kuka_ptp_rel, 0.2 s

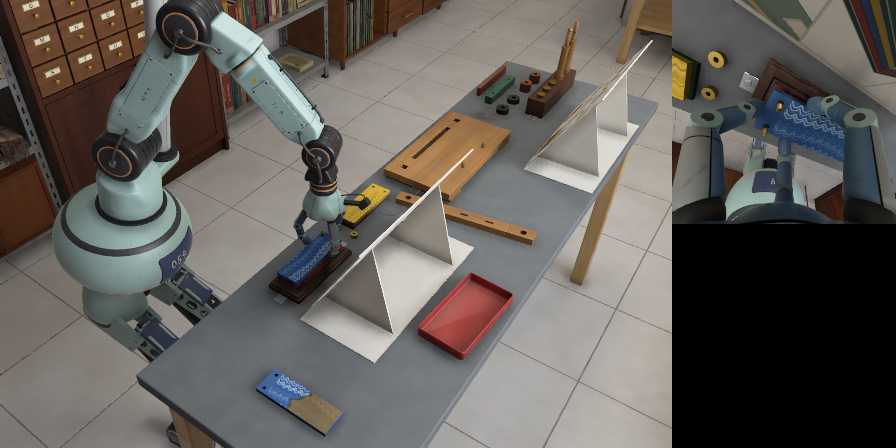R joints -6 18 114 -2 38 114, 414 47 53, 0 0 -100, -28 -96 0, 58, tips 0 -34 146, 32 19 147, -34 20 146. Torso joints 195. Base. Camera 812 -952 1004, -27 72 -64, 94 34 -1

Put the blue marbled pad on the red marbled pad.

PTP_REL {A1 -0.01, A2 0.49, A3 0.13, A4 -0.04, A5 -0.62, A6 0.05}
GRIP(42.7)
